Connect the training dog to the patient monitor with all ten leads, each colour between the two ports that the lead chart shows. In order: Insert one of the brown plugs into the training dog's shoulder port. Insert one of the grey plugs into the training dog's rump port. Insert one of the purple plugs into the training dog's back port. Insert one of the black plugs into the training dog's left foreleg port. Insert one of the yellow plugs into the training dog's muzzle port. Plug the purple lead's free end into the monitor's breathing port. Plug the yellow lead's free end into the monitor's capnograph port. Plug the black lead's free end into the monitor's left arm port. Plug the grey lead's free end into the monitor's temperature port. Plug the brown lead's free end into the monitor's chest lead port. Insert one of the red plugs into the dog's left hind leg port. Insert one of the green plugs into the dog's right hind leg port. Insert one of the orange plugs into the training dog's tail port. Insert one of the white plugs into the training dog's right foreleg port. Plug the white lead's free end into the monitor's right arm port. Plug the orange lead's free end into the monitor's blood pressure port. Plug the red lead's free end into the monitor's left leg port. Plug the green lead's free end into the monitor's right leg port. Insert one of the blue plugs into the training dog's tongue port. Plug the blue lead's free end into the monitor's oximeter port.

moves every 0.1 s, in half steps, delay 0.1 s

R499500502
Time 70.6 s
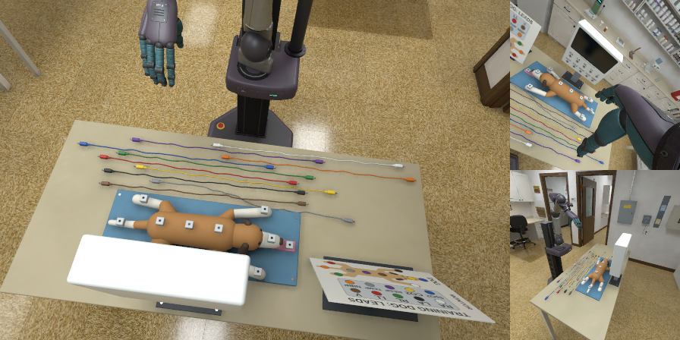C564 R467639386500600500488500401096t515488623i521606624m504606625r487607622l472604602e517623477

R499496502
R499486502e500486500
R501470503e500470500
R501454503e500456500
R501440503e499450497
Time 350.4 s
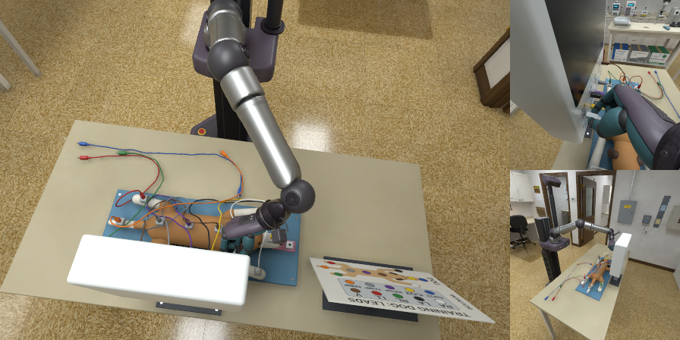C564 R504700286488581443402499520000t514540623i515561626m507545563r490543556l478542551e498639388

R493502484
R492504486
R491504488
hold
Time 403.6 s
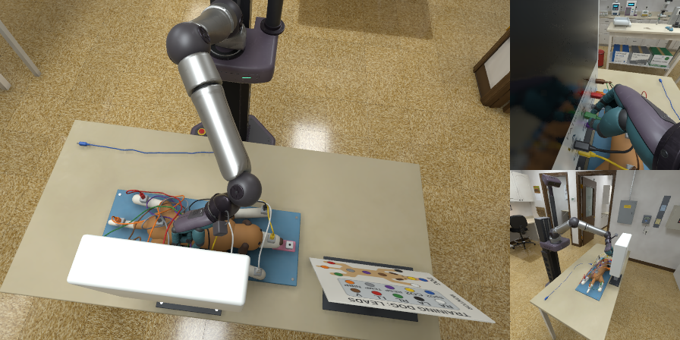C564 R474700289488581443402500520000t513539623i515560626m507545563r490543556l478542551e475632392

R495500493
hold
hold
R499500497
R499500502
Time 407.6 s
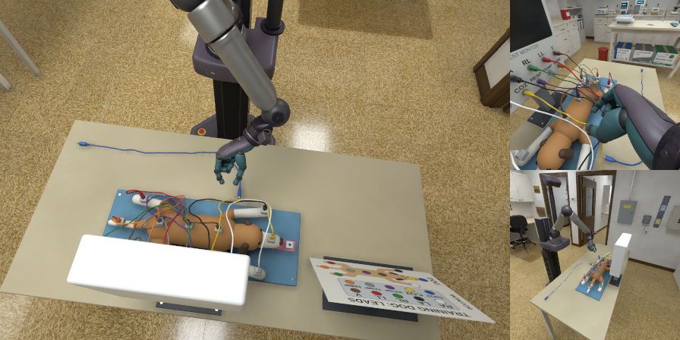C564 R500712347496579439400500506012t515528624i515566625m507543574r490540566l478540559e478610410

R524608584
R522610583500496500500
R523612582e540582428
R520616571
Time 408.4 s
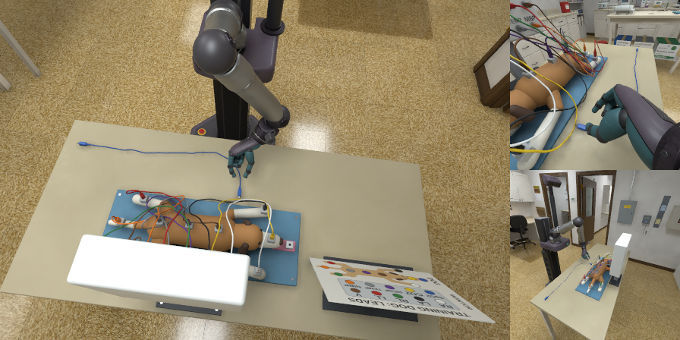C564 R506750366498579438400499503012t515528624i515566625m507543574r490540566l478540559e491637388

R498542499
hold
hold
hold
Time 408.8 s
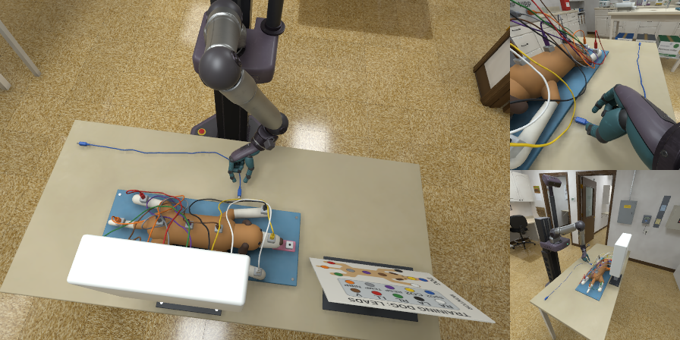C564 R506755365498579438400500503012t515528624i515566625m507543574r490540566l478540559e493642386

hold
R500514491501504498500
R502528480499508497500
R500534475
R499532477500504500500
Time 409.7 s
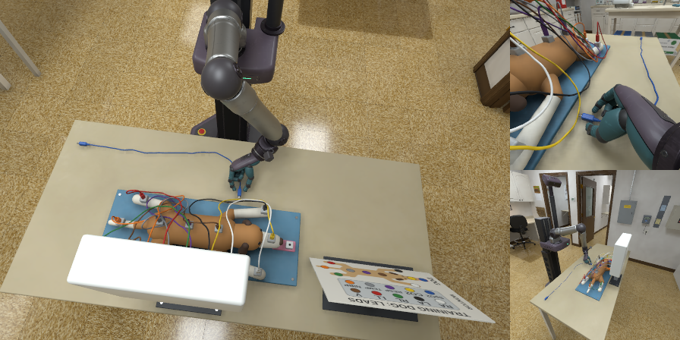C564 R506763359496579439400500506012t515528624i515566625m507543574r490540566l478540559e494649384

hold
Rt500502500i501497500
Rt500506499i501493499m500500497r500500498l501500499
Rt500509498i501491498r500500497l501500497
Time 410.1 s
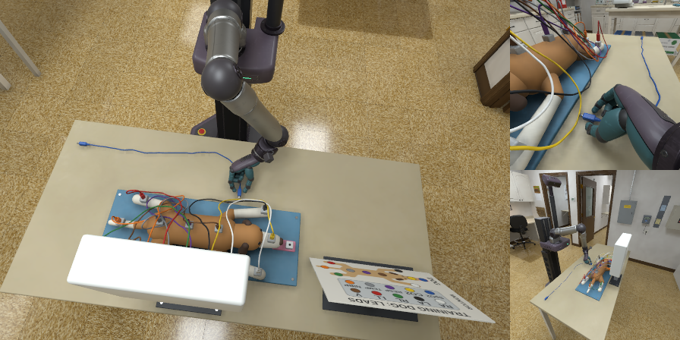C564 R506763359496579439400500506009t516529624i516563625m507544574r490540565l479540559e494649384

Rt500513496i501488496m500500497
Rt500513496i502488496m500500497r500500497
Rt500509497i502491497m500500497r500500497l500500498
Rt499503500i500497499m500500497l500500498
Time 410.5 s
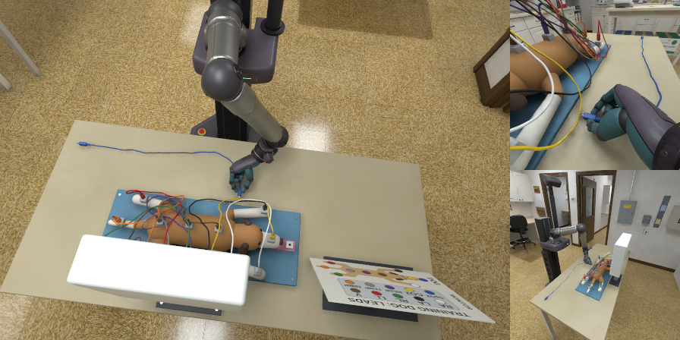C564 R506764359496579439400500506001t517535623i517558624m507544569r490540562l479540556e494649384

Rt499501500i500498500m500500497r500500497l500501498
Rm500500497r500501497l500501498
R500494504t499503499i500496499m500500497l500501498
R500486509t500506499i501494498m500500497r500501498l500501498
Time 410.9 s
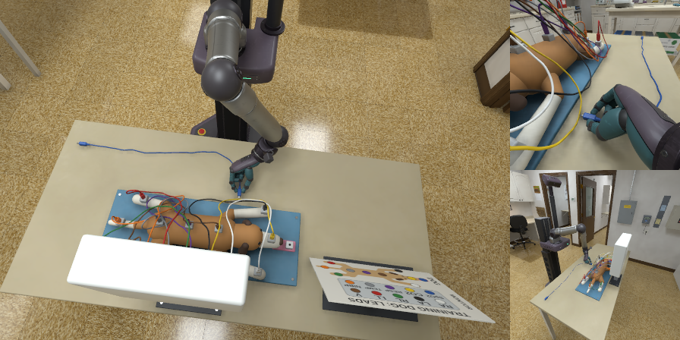C564 R506764359496579439400500506002t516534623i516559624m507544566r490541558l478541553e494649384

R498470515t500504499i501496498r500501498l500501498
R499454522m500501498e487464511
R507434529503498504500t500505499i500496499r500501499e490448517
R519414531507492508500r500502500
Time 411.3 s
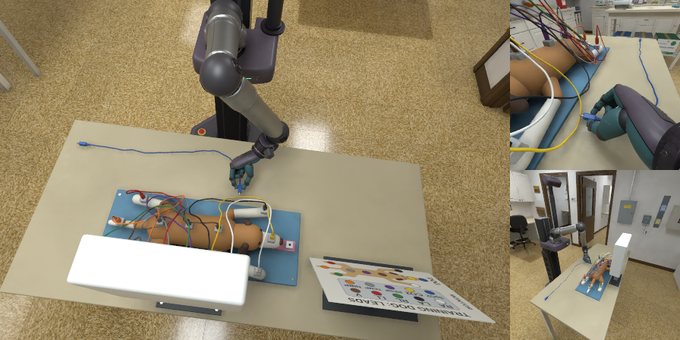C564 R507757362496579439400500506002t516534623i516559624m507545563r490541557l478542551e492644385

R536408522512486516500
R553418507518478521500t501506498i501493498
R563434494522474526500t501507498i501491497r499500499
R569444483525472530500t502509498i502490497
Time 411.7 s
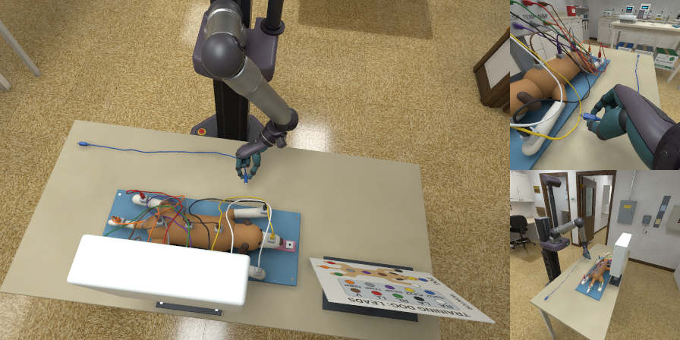C564 R514744364494584446401489495002t516535623i516559624m507545563r490543557l478542551e496633390

R568452481525472530500t501504499i501495499
R569460479525472530500
R571470480525472530500
R571482480525472530500t501505499i501494498
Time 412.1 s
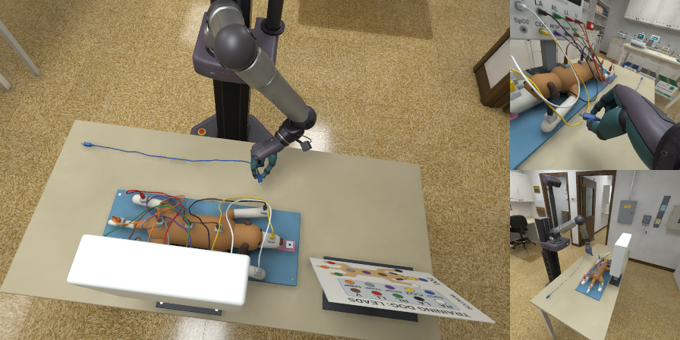C564 R526737361486589457406474476002t516535624i516559625m507545563r490543556l478542551e503631392

R571490480526472531500
R571496480525470530500
R571496480525470530500
R570498481525470530500e551532499
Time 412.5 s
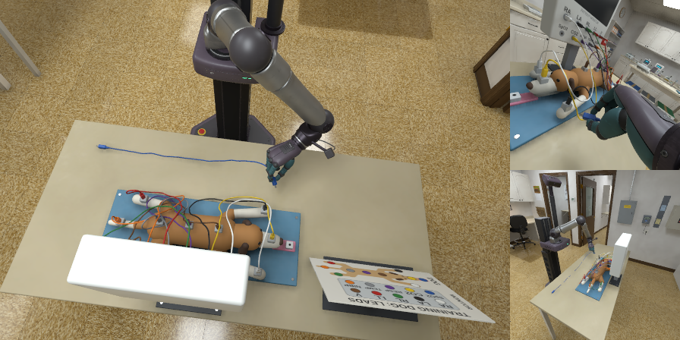C564 R538736358477592468417464457002t516534624i516558625m507545563r490543556l478542551e512634393

R570498481525472530500
R570500481526472528500
R564498476526470528500
R552498467525470530500
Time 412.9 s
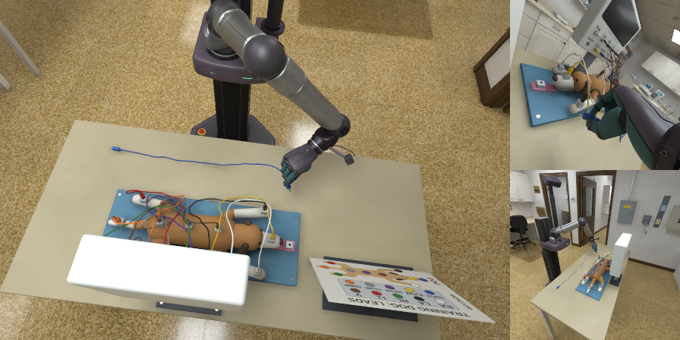C564 R549736354466591477432459439002t516534624i516558625m507545563r490543556l478542551e520639393

R535498458525470530500
R518500446525470530500
R505500437525470530500
R498500433525470530500t501506498
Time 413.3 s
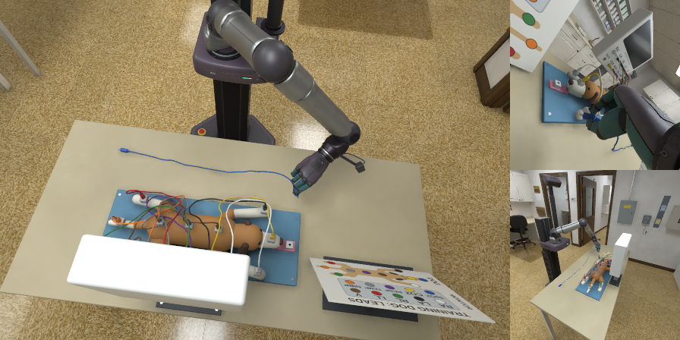C564 R553736346454587483452459423002t517534624i516558625m507545563r490543556l478542551e524642393

R495500431525472530500t501508498i501493498
R495500431525472530500t501510497i501491497
R493500430525470530500t501511497i501489497
R493498430526470528500t501512496i502487496
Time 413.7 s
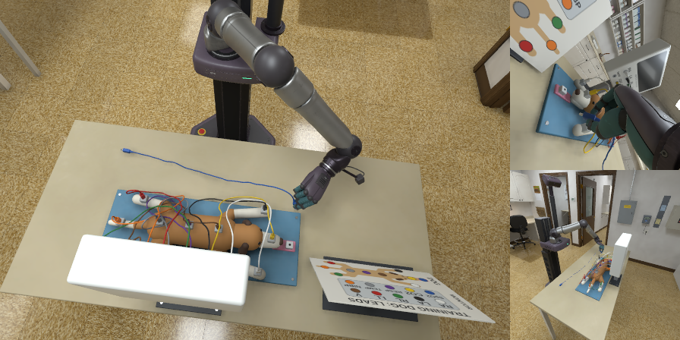C564 R552736334441580487472465411001t517535624i516558625m507545563r490543556l478542551e525646392

R493498430526470528500t501514495i502486495
R492496432525470530500t501515495i502485494
R493496430525470530500t501516495i502484494
R492494432525470530500
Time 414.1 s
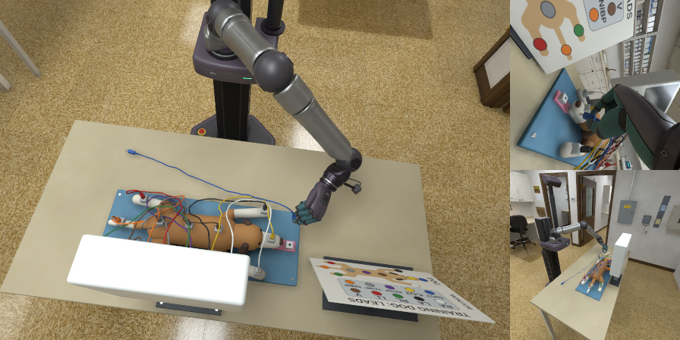C564 R551736323431571488493476403001t517535624i516558625m507545563r490543556l478542551e525649391

R492504432525472530500
R492518436524472527500
R494542449520476522500
R497560469
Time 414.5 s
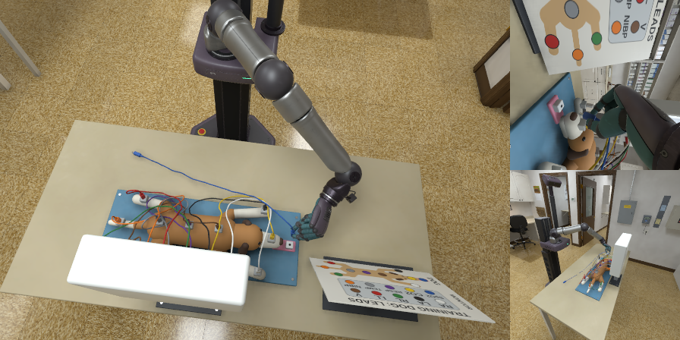C564 R550738311422561486510490401001t517536624i516558625m507545563r490543556l478542551e526656389

R499558486505492507500
R497538496
Rt500510496i502489496
Rt499505498i501493498
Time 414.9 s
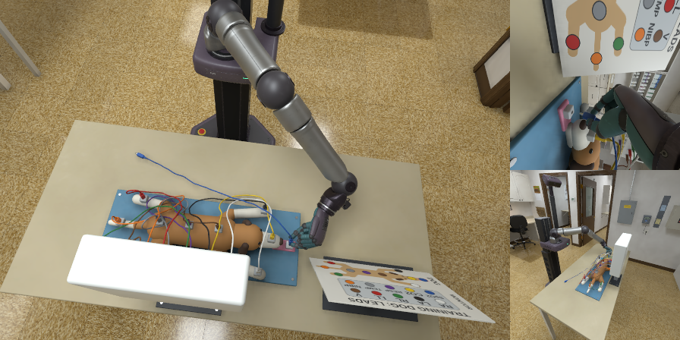C564 R549746309420559485514493401001t517536624i516558625m507545563r489543556l478542551e528663389

hold
Rt500506498
Rt500507498
hold
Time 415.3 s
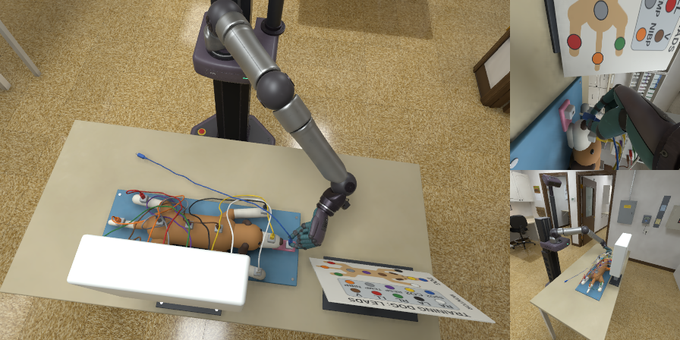C564 R549746309420559485514493401002t517535624i516558625m507545563r490543556l478542551e528663389

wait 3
R501508503
R503518504
R503522504
R501518503
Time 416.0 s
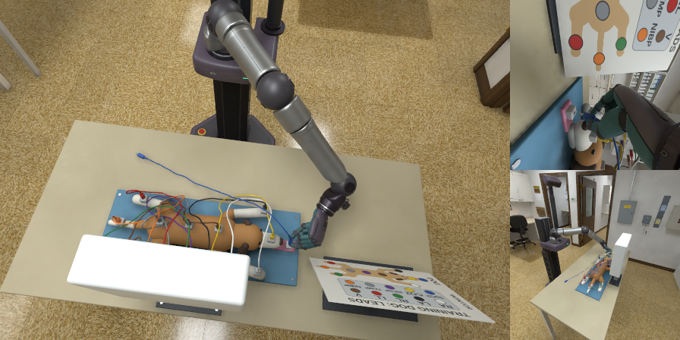C564 R550748309420559485514493401002t517535624i516558625m507545563r490543556l478542551e528665389

R499514502
R498512503
hold
R498506503t501508498i502491497
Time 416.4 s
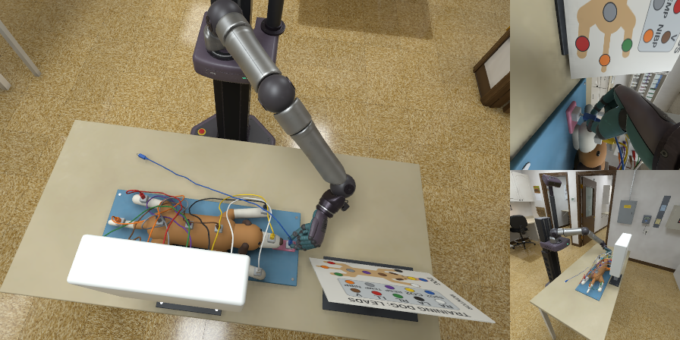C564 R550750309420559485514493401002t515535624i516558625m507545563r490543556l478542551e529666389

Rt502510497i502489496
Rt502512497i502488496
Rt503514496i502487495
Rt503515495i502485494
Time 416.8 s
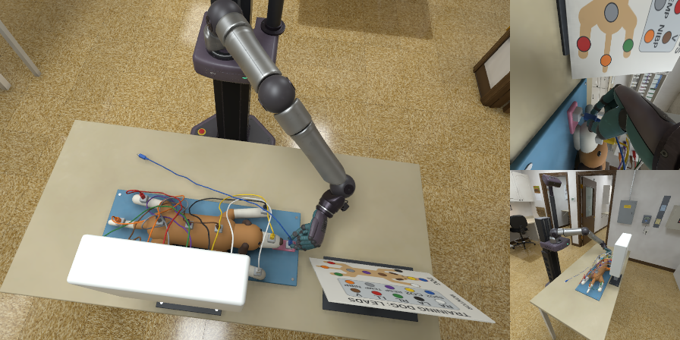C564 R550750309420559484514493401001t515535624i516558625m507545563r490543556l478542551e529667389

Rt504516495i503484494
hold
Rt504520492i504480491
Rt506531485i506470484
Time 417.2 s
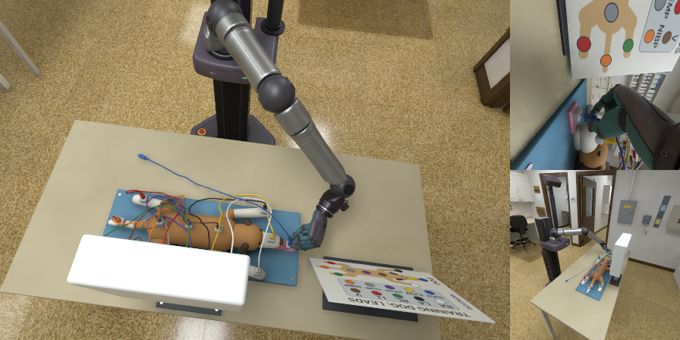C564 R550750309420558484514493401000t515536624i518558625m507545563r490543556l478542551e529667389

R498504503t506532484i505467482
R498508508t505532484i503466481
R499510511t507533484i506467482
R497514514
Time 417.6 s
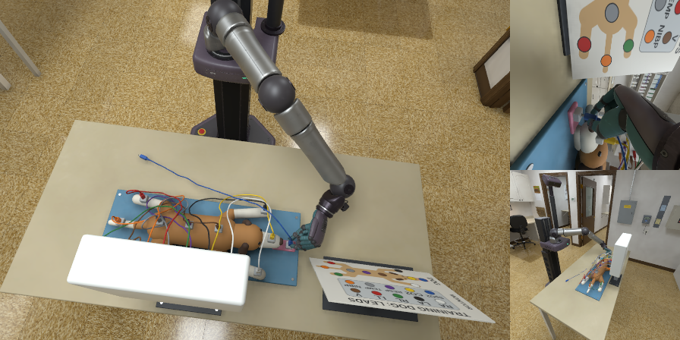C564 R550751310420559484514493401000t515537624i516558625m507545563r490543556l478542551e529667389

R494518515
R494520515
R492520514
R492520510
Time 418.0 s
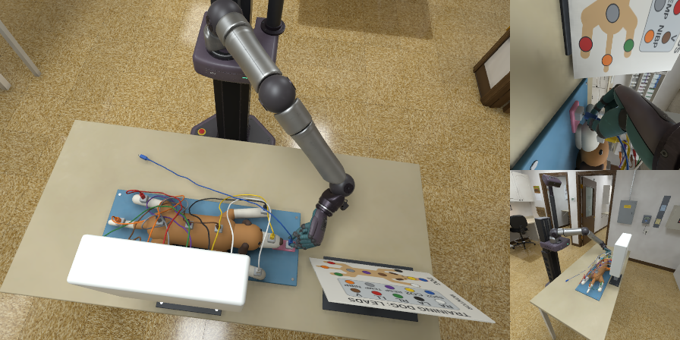C564 R550751311420558484514492401000t515538624i516559625m507545563r490543556l478542551e529667389

R495522504t504532483
R495522502
R496522500
hold
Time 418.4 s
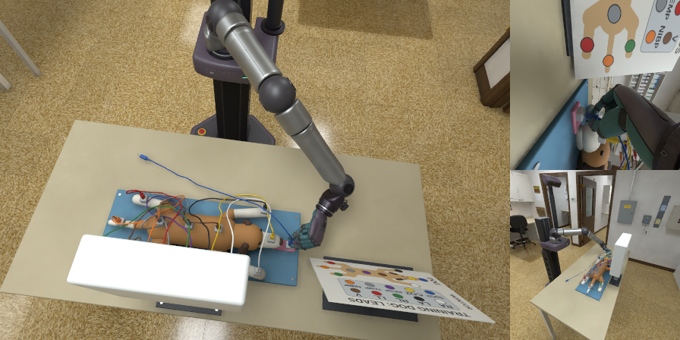C564 R550753310420558484514492401000t512539623i516560626m507545563r490543556l478542551e530668389

R494510503
hold
Rt509530485
hold
hold
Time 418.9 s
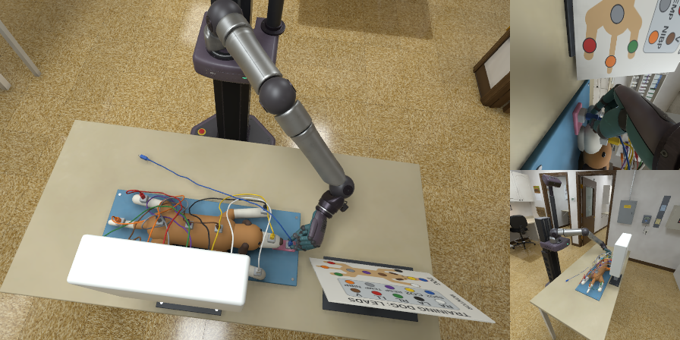C564 R550753310421559484514492401000t512539623i516559626m507545563r490543556l478542551e530669389

R491506504
R488504505
R488506505
R488510505
R488512505
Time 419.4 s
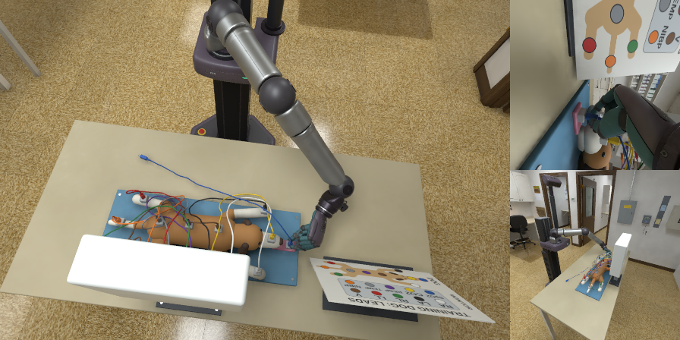C564 R550753310421559484514492401000t512539623i516559626m507545563r490543556l478542551e529668389

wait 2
R491506504
R495502502
R497496501
R497492501
R497492501
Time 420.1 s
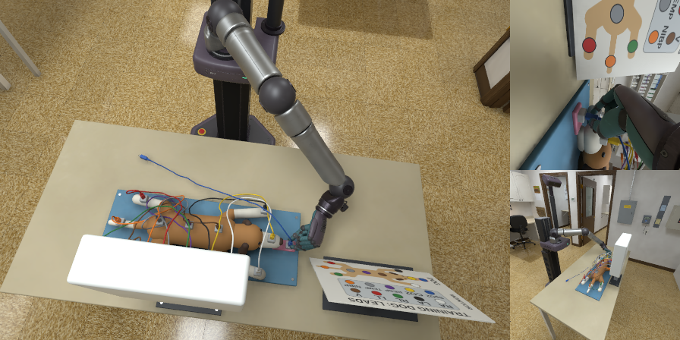C564 R550753310421559484514493401000t512538623i516559626m507545563r490543556l478542551e529668389

hold
hold
Rt506524489i505473487
Rt502509497i501490497
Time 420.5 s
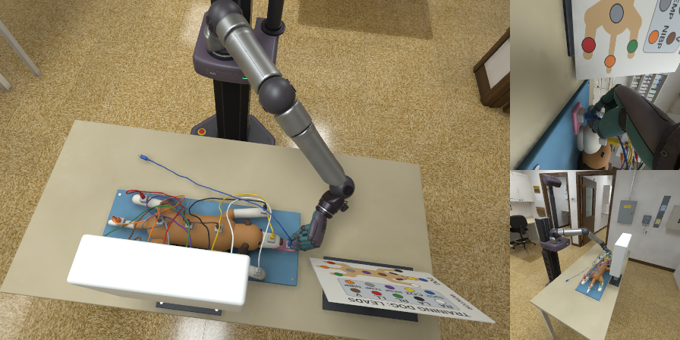C564 R550753310421559485514493401000t513538623i516559626m507545563r490543556l478542551e529668389

Rt500499500i500501500
Rt500497500i500503500
Rt500496500i500505500
Rt500492500i499507499m500499505r500500503l501498502
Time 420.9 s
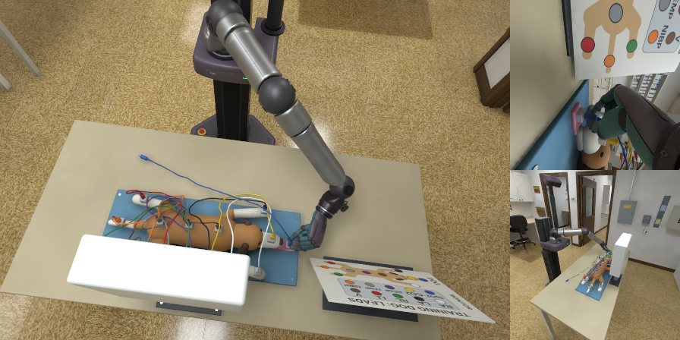C564 R550752309420559485514493401003t514535624i516561626m507545563r489543556l478542551e529668389

Rt501493501i499504500m500499504r500499504l501497503
Rm499499508r500498507l500499504
R503498504t501499500l500499503
R516490504t501500500i500499500m500501504r500500503
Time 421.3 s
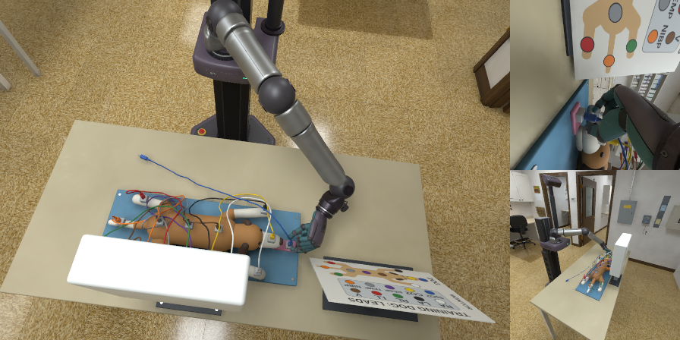C564 R550752309420559485514493401012t514528624i515567626m506543570r490541562l478540555e529668389

R530482508m500500502r500500502l501500502
R544474508m500500502r500500502l501500502
R551464510m500500502
R558444516497504496500m500500502r500500502l500500502
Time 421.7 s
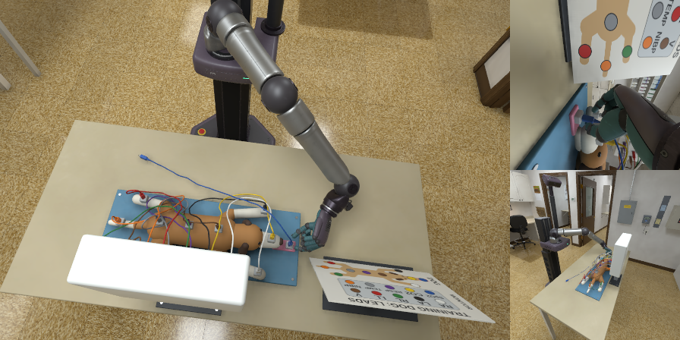C564 R555749310420559485514493401012t515528624i515566626m506543573r490541565l479539557e533668391

R552422522497510494500r500499501
R513406535491524483500l500500502
R464400544486538476500
R422400550482548467500
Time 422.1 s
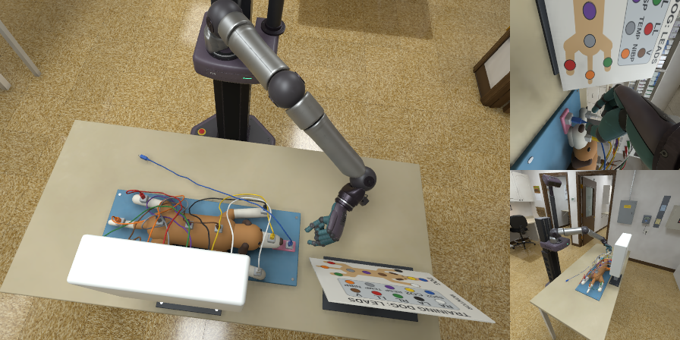C564 R562737314423563489506490401012t515528624i515566626m506543574r490540566l478539559e533660392

R401402555480552466500
R391408556478556465500
R386416561478558465500
R381436562475564468500
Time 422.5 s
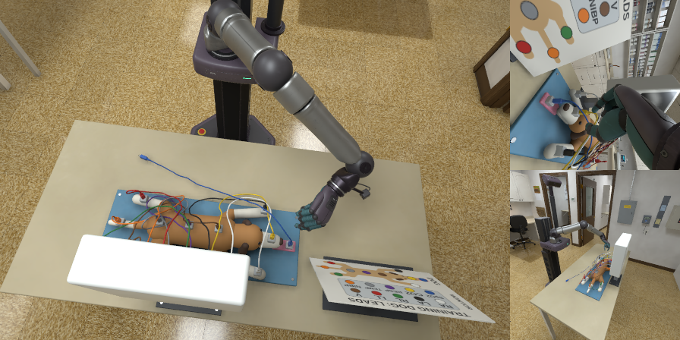C564 R545721324437578503470479407012t515528624i515566626m506543574r490540566l478539560e518640391

R377458565472568468500
R374478567470572472500
R375488568469574474500
R375494568467574477500
